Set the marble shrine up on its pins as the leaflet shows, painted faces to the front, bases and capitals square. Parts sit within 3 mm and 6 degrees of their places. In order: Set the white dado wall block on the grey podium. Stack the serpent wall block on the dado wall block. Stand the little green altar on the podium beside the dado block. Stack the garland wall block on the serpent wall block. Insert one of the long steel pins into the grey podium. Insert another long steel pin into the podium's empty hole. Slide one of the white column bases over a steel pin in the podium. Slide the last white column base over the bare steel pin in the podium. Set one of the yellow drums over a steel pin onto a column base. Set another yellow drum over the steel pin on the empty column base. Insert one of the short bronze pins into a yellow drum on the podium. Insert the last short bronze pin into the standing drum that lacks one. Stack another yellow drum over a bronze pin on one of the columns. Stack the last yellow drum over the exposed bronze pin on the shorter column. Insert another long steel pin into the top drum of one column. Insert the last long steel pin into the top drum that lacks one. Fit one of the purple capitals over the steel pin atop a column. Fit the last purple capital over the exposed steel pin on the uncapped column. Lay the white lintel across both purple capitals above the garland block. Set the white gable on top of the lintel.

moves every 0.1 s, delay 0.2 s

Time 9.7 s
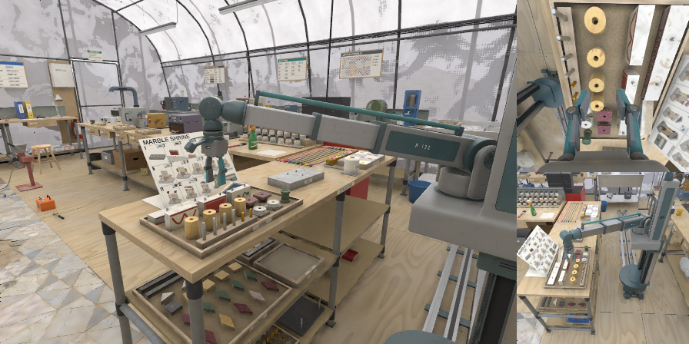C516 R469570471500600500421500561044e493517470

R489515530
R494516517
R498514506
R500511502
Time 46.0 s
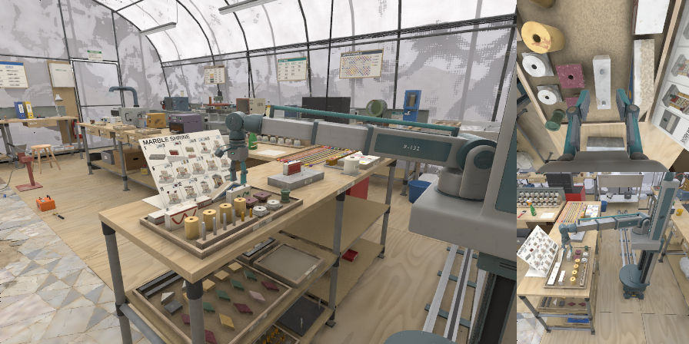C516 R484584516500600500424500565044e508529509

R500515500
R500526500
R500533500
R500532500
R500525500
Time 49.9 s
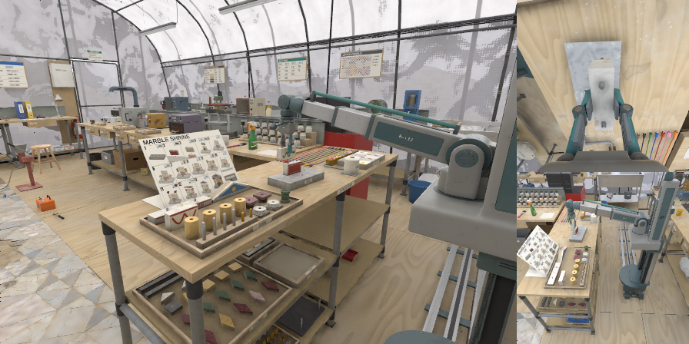C516 R540567588500600500429500571030e558515571

R508509511
R503511504
R501509501
R501506500
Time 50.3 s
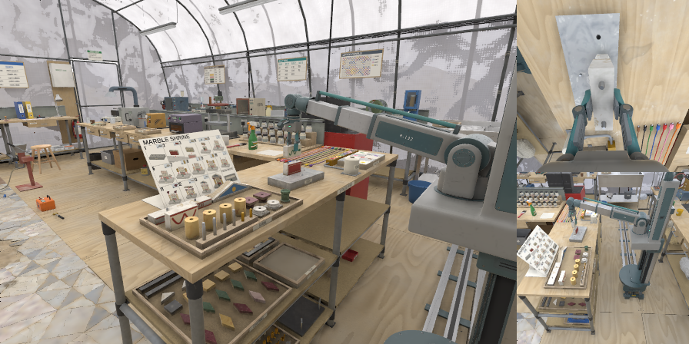C516 R547568597500600500429500571030e564517579

hold
hold
hold
hold
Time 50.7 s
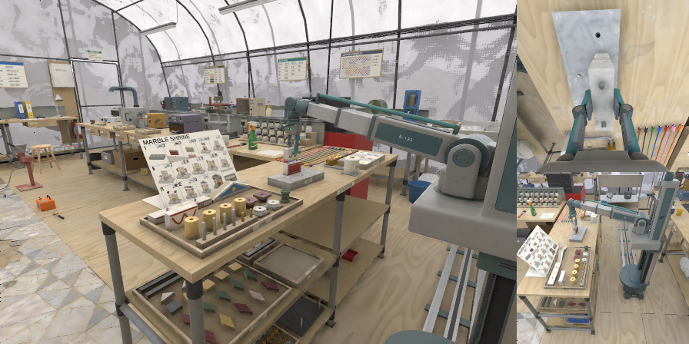C516 R547571597500600500429500571030e564518579

R500500500
R500502500
R500504500
R500505499
R500505499
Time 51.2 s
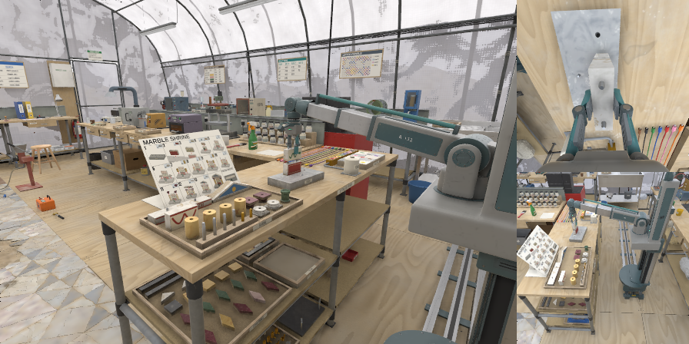C516 R547571597500600500429500571030e564519579

R500506499
R500506500
R500505500
R500503500
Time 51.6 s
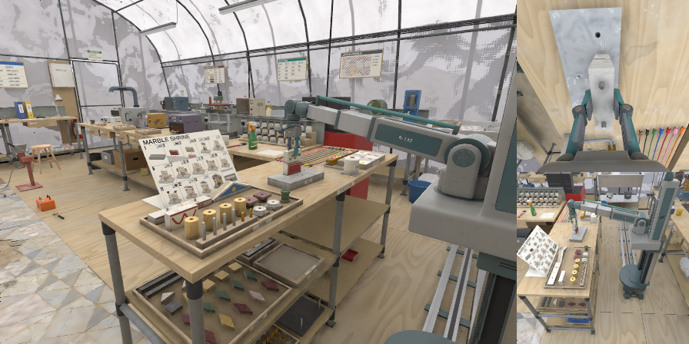C516 R547574597500600500429500571030e564521579

hold
R500500500500500500510
R501501500
hold
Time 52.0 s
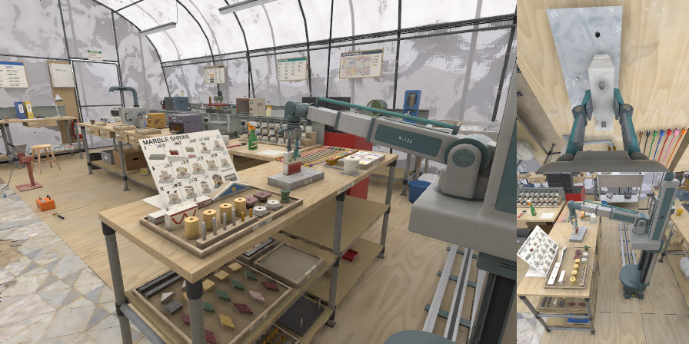C516 R547575597500600500429500571031e564522579

R500502500
hold
hold
hold
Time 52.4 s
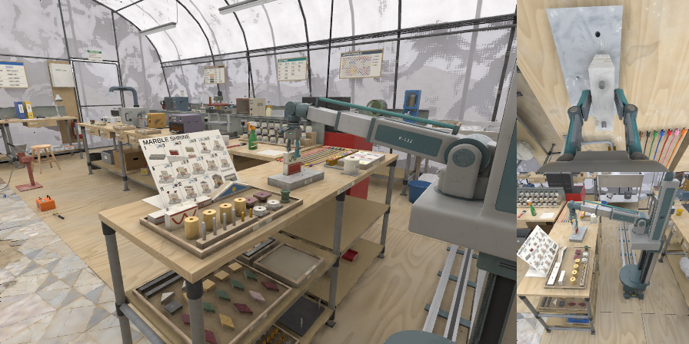C516 R547576597500600500429500571040e564523579

R500492500
R500483500
R500471499
R500464496500501500500
R498462486500503500500
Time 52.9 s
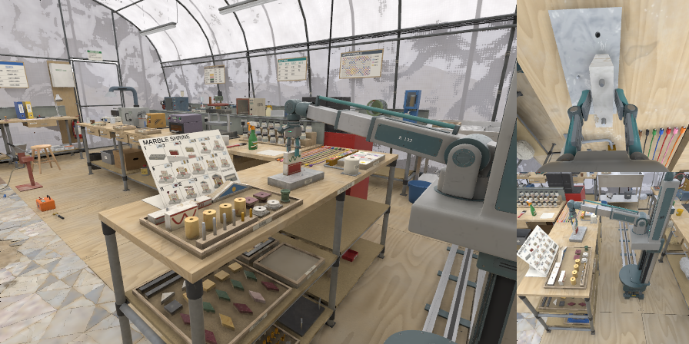C516 R547573597500600500429500571040e564521579

R495465473500506500514
R491476456500510500500
R488489442500514500500
R486502432500518500500
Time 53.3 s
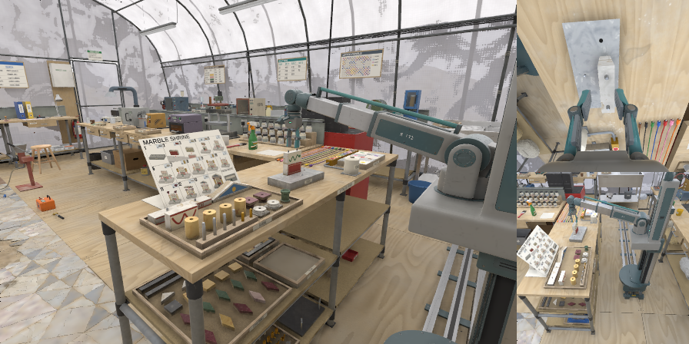C516 R546561592500600500432500574040e564511576

R485511428500520500500
R485517428500520500500
R485521428499520500500
R486523429499520500500
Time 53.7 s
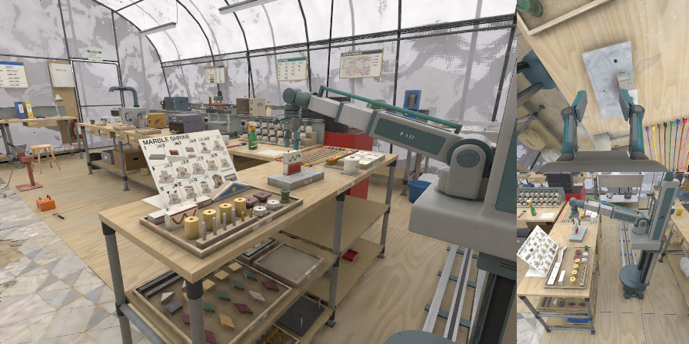C516 R542561571500600501447499585054e561510558

R486524429499520500500
R486523429500520500500
R486524429500520501500
R486525430500519501500
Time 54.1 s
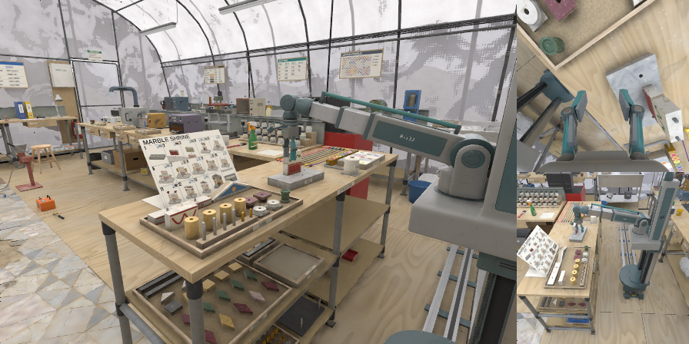C516 R538569548501600500467500594054e558517538

R486526432499517501500
R488525440499512500500
R490524451499507500500
R494522468
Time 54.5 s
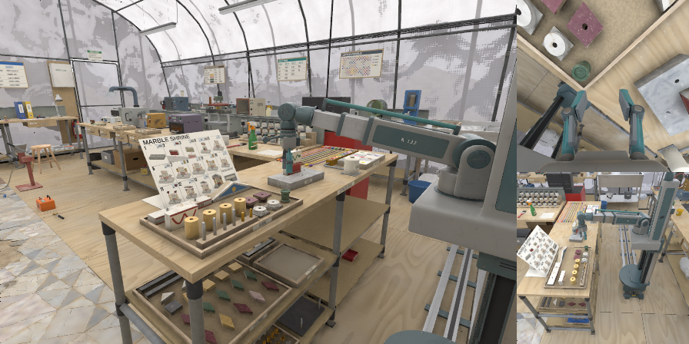C516 R533578524500600501488499599054e556525514

R496519482
R498516492
R499513497
hold
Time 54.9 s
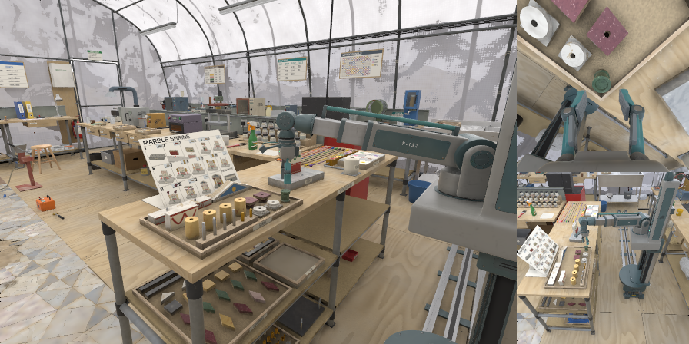C516 R531584516500600500491500600054e555530508

hold
hold
hold
R500506500
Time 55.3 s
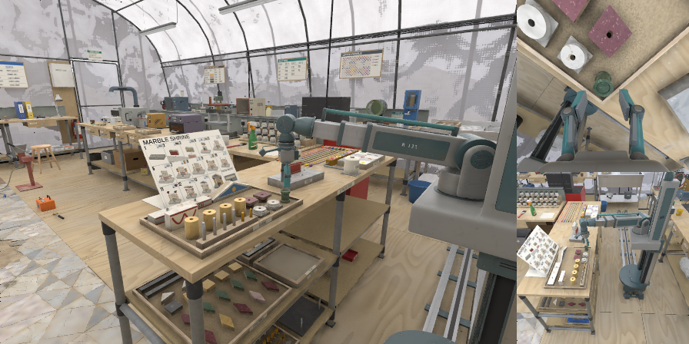C516 R531586515500600500491500600054e554532507

R501513500
R500522500
R500527501
R500526501
R500521500
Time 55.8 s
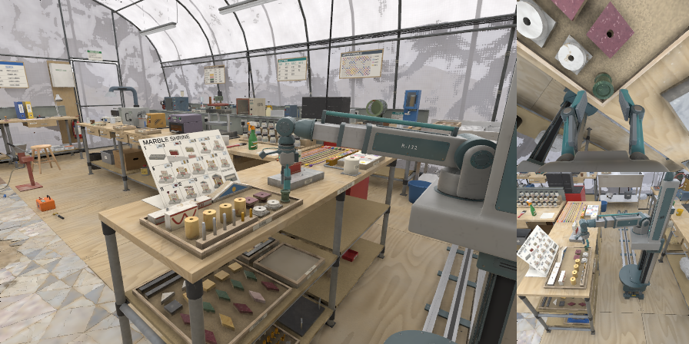C516 R531589515500600500491500600054e555535507

R500512500
hold
hold
R500501500500500500475
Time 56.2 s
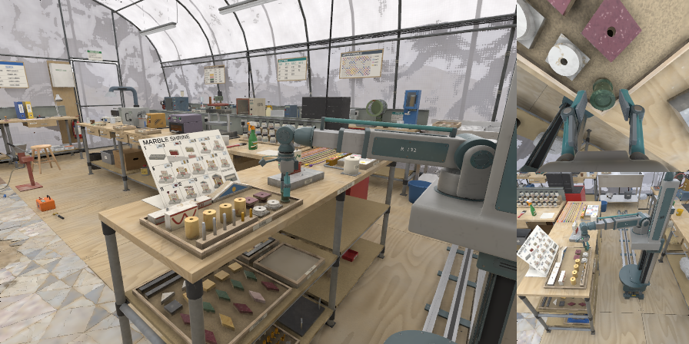C516 R531597515500600500491500600054e555541507

hold
R500500500
hold
hold
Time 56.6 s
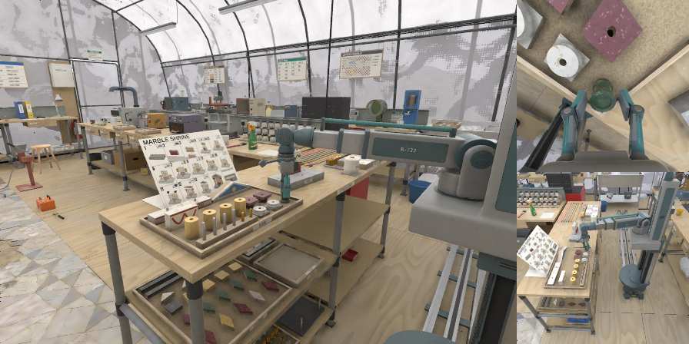C516 R531597515500600500491500600050e555541507

hold
hold
hold
R500493500
R501485502
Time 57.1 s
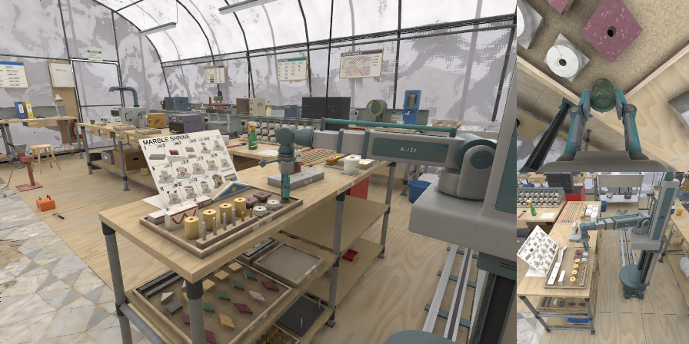C516 R531597515500600500491500600037e555541507

R505477510500501500500
R509472521
R515472537500502500500
R520474549500502500500
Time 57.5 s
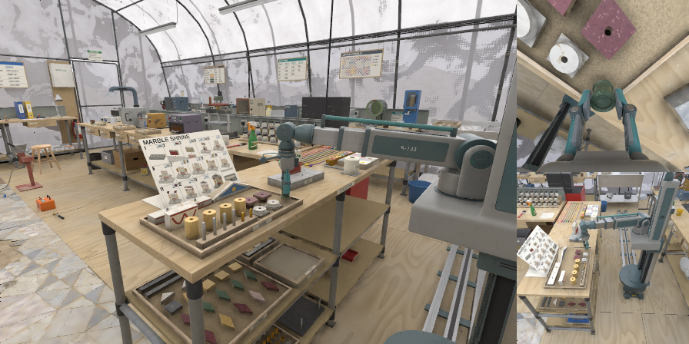C516 R532591518500600500492500600037e556537509

R524480558500503500500
R526484562
R526488564501503500500
R526490565
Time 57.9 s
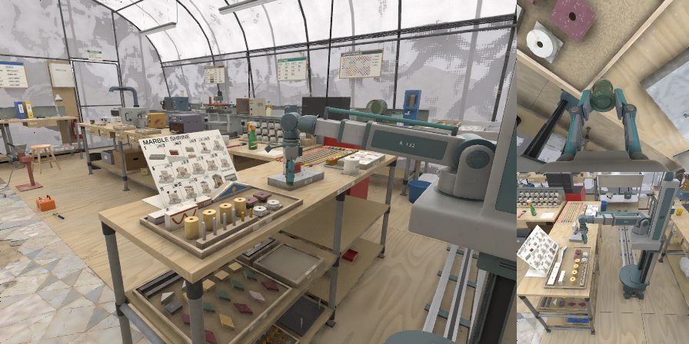C516 R538585532500600499494501600037e559532519

R526492565501503499500
R527493565500503499500
R527493565500503499500
R527494565500503500500
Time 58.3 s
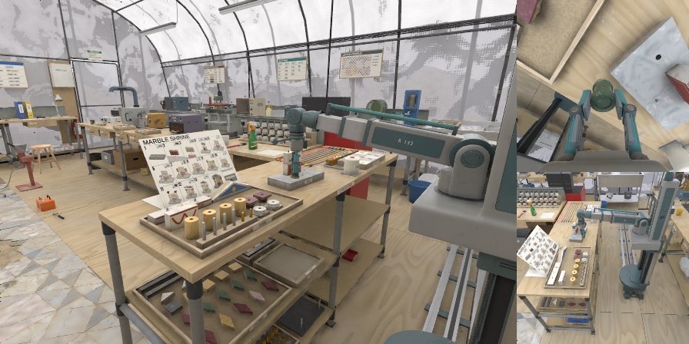C516 R546582553500600500497500600037e566529537

R526496563501503500500
R524499559
R520503549
R515506537
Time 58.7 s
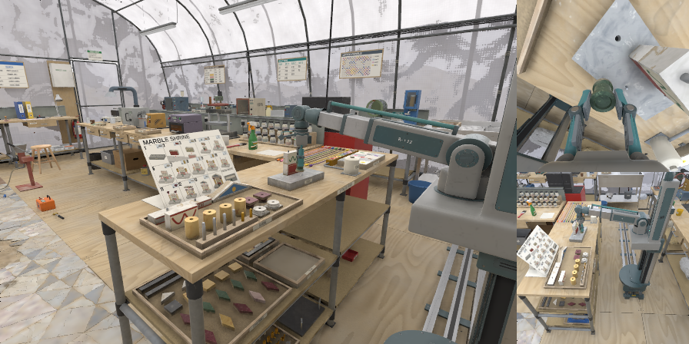C516 R554580573500600499500501600037e572527555

R509510522
R504512510
R502512504
R500510501
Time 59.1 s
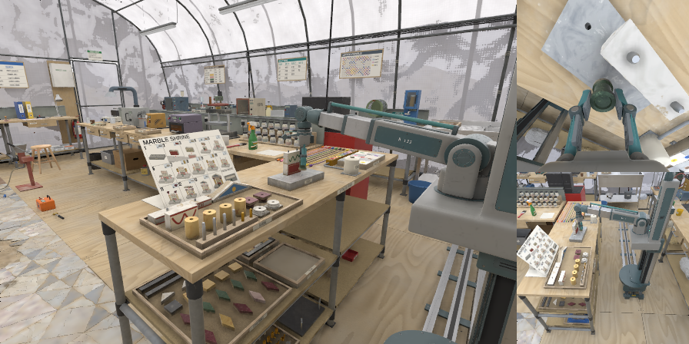C516 R558582585500600500501500600037e575528566

R500507500
hold
hold
hold
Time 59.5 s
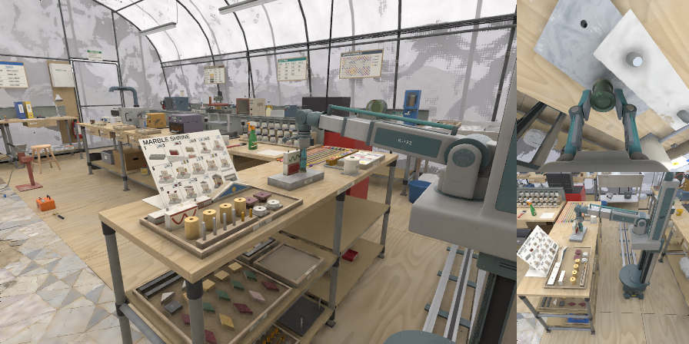C516 R559586585500600500501500600037e576532567

hold
R500501500
R500503500
R500505500
R500507500
R500507500
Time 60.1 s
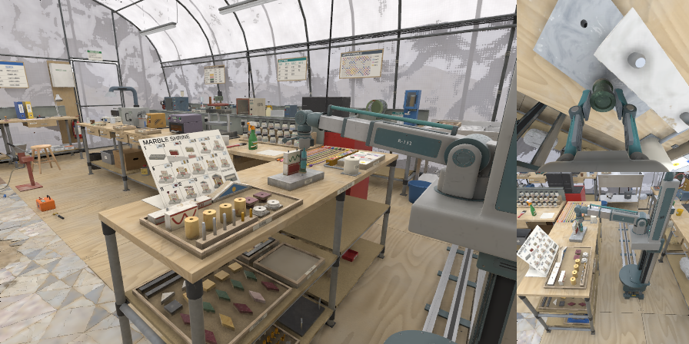C516 R559586585500600500501500600037e576532567

R500507500
R500507500
R500506500
R500505500
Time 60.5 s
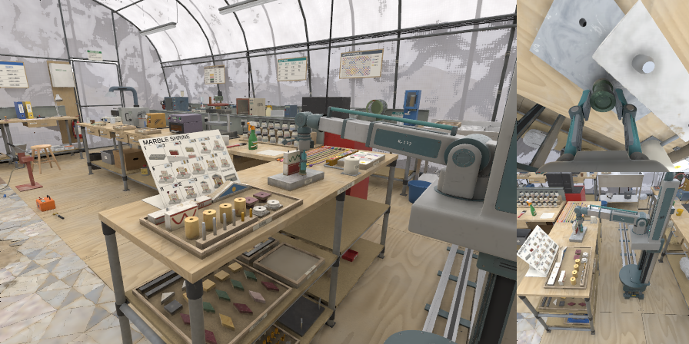C516 R559589585500600500501500600037e576534567

hold
R500502499500500500513
hold
hold
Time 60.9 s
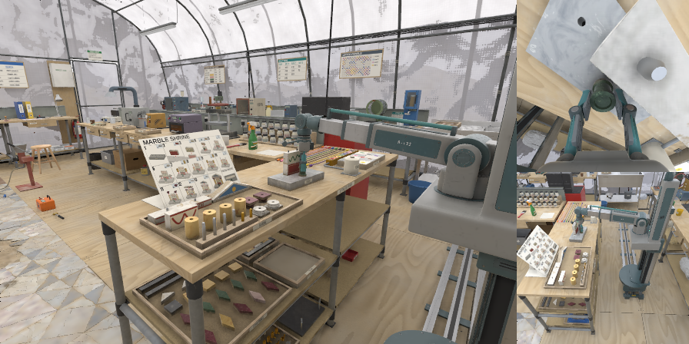C516 R559590585500600500501500600037e576535567

R500501500
hold
hold
hold
R500492500
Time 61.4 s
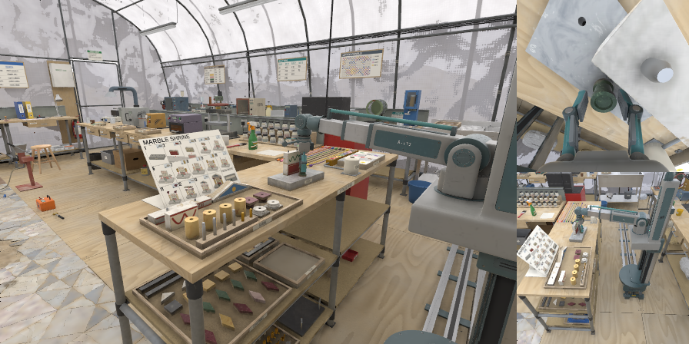C516 R559590585500600500501500600051e576536567

R500483500
R498473497
R493468492
R483469479500499500500
R472474466500497500494
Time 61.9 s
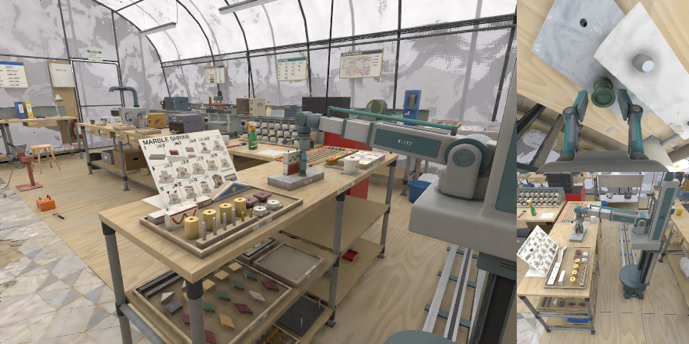C516 R559586585500600500501500600051e576532567

R463481454500494500500
R458488447500492500500
R456494443499490500500
R455498442499488500500
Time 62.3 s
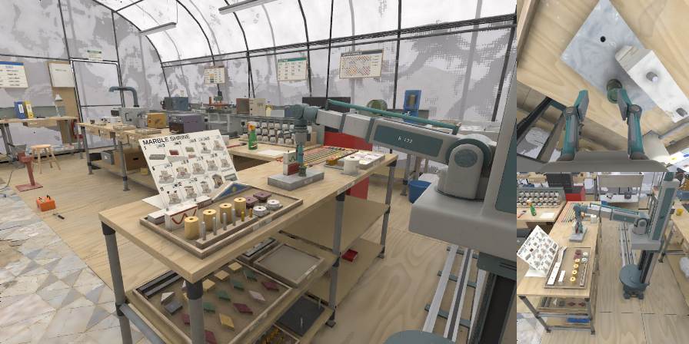C516 R551577576500600500498500600045e570525559

R454500442499487500500
R454500442500487500500
R454500442500487500500
R454500442500487501500
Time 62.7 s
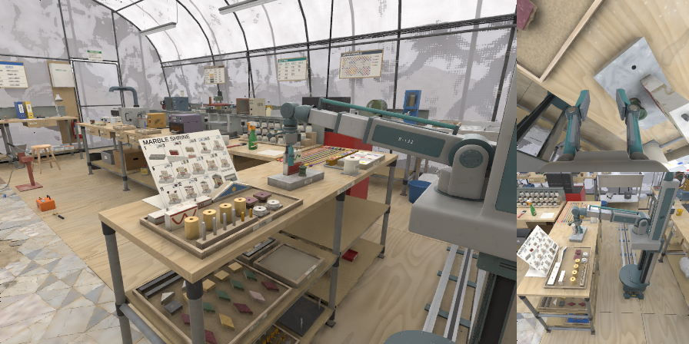C516 R536576556501600500484500599045e554524540

R454501442499487501500
R454501442499488501500
R454500442499488500500
R453500442500487500500
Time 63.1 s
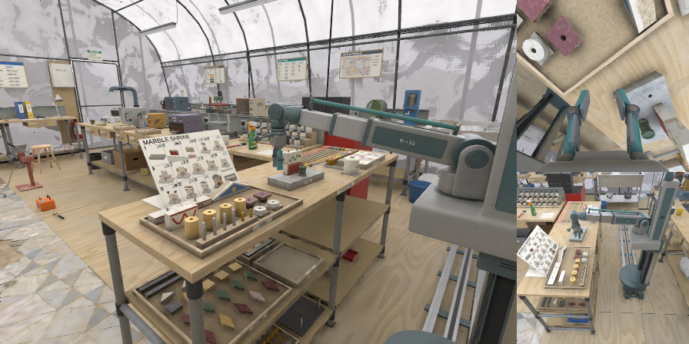C516 R523576539500600501472499596045e545523528

R453500443500487500500
R453501443500487500500
R453501444499487500500
R452501444499487500500
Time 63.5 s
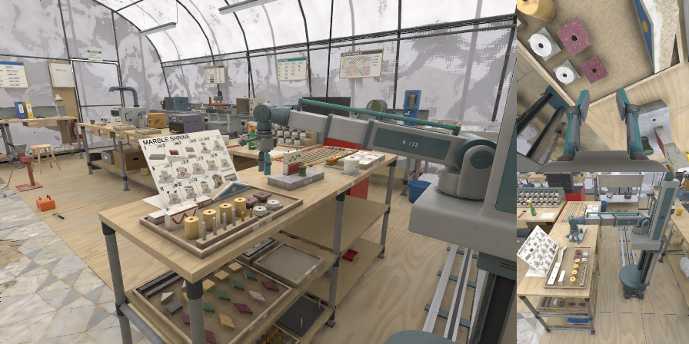C516 R506576519500600501457500590045e528523509

R450500445499487501500
R449500446499487501500
R448500447500487501500
R447500448500487500500
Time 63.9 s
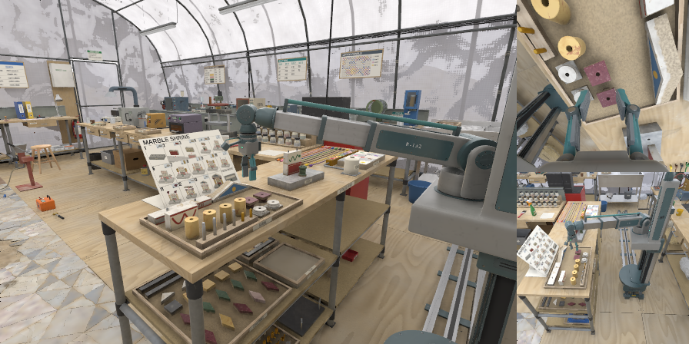C516 R491576501500600500445500583045e513523494

R445500450500487500500
R443500453499488500500
R440501457499488500500
R438501460499489500500
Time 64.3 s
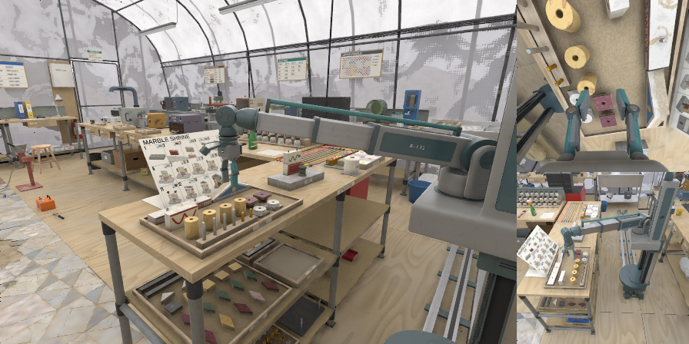C516 R477576486500600501435500576045e501523484

R437502463500491500500
R438504466500493501500
R446507472
R456510478
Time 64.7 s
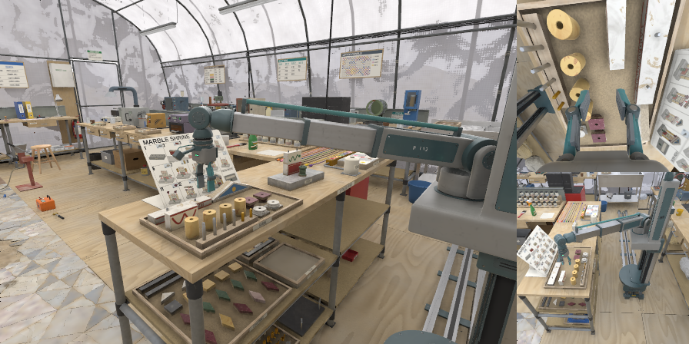C516 R457577473501600500426500567045e482523472

R472513486
R485514492
R494513496
R498511499
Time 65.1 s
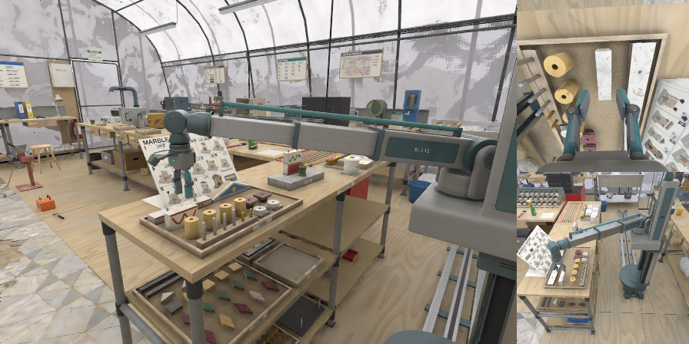C516 R442580465500600500423500564045e467525465

R500508500
hold
hold
hold
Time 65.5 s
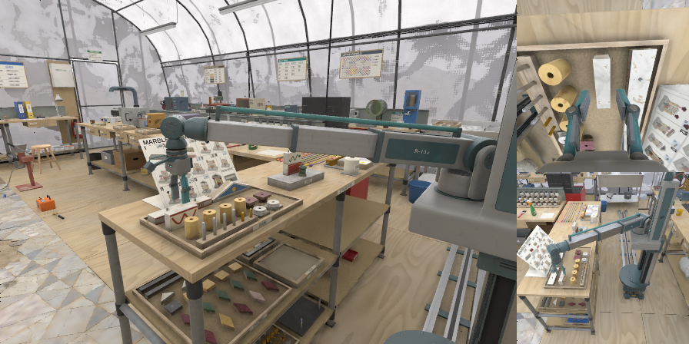C516 R441583464500600500423500564045e466529464

hold
R500507500
R500515500
R500526500
R500533500
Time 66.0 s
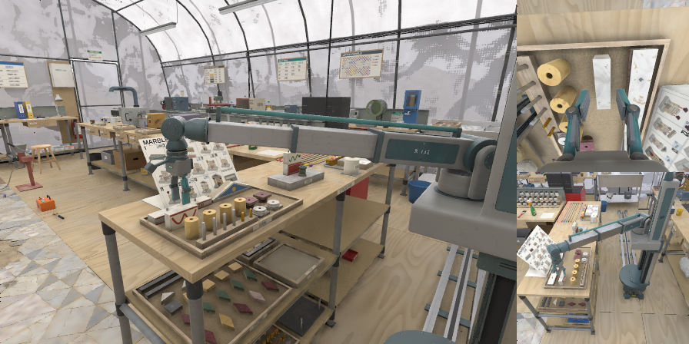C516 R441584464500600500424500564045e466529464

R500531500
R500525500
R500515500
hold
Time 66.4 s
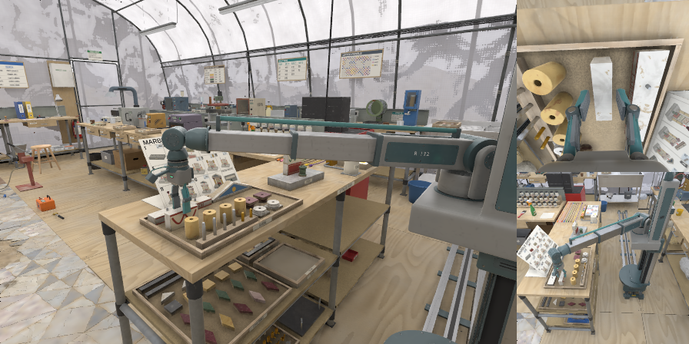C516 R441594464500600500424500564045e466539464

hold
R500501500500500500475
hold
hold
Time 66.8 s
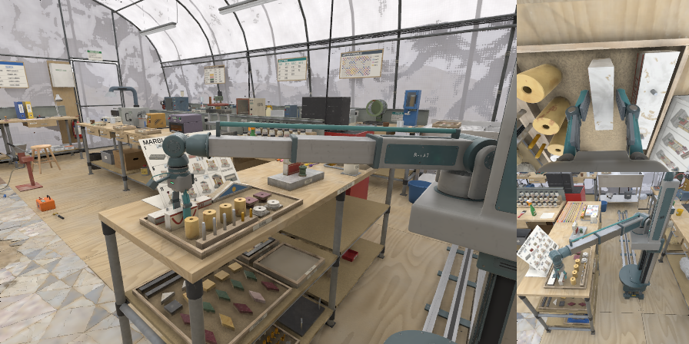C516 R441597464500600500424500564045e466541464

hold
hold
hold
hold
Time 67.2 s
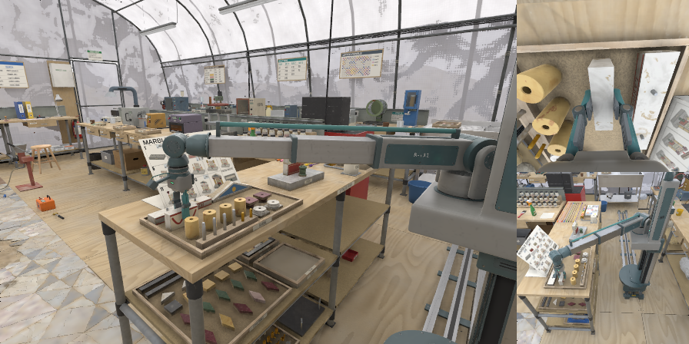C516 R441597464500600500424500564030e466541464

hold
R500497500
R500491500e499491500
R500481500e499481500
R500473500e499473500
R501471500e500472500
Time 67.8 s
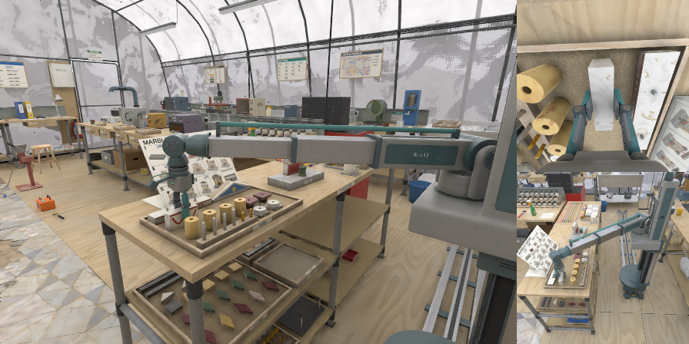C516 R441597464500600500424500564030e466540464

R500475500e499476500
hold
hold
hold
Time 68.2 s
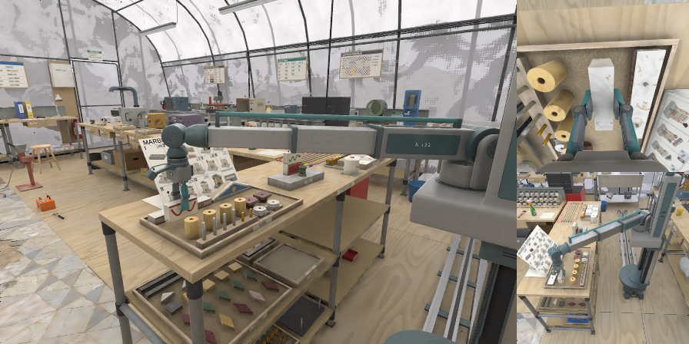C516 R441588464500600500424500564030e466531464

hold
R506496506
R513493515
R524490529
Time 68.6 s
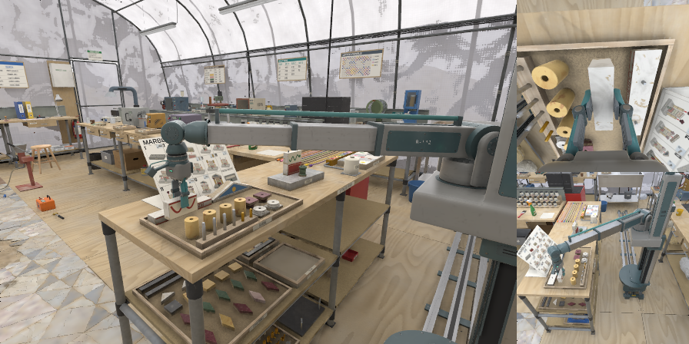C516 R441587464500600500424500564030e466531464

R534486541
R541484549
R545482554500501500500
R546482555
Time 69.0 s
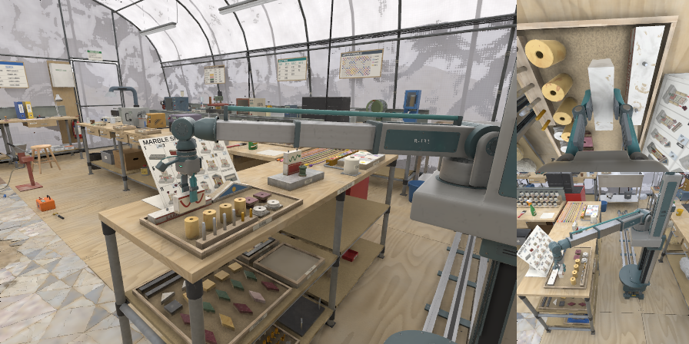C516 R448584473500600500424500564030e472529471

R546482556500502499500
R546482556
R546482556
R547482556500501500500
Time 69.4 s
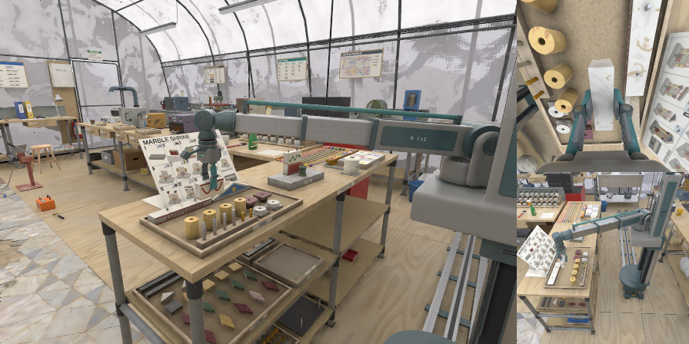C516 R462579491500600500424500565030e486525486

R547482556
R546482556501502500500
R546482556
R546482556500502500500
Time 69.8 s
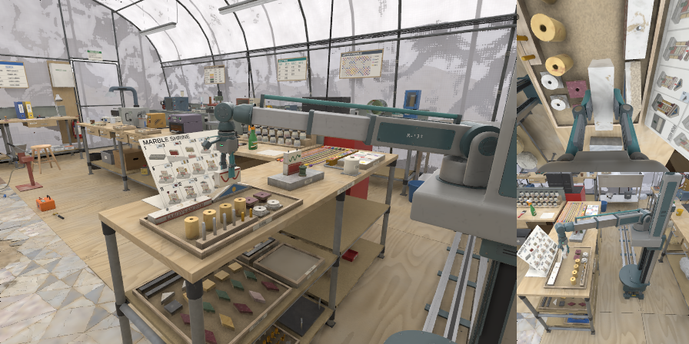C516 R477574509500600499425500566030e499520502

R547482556
R547482556500502500500
R546482556
R546482556
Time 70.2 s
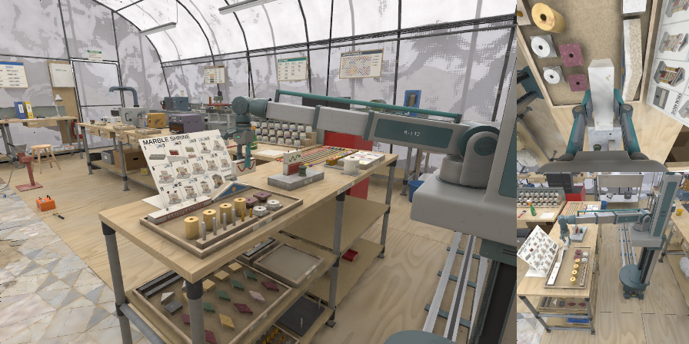C516 R491569527500600499426500568030e513516518

R546482556500501500500
R546483556500502500500
R547482556
R547482556
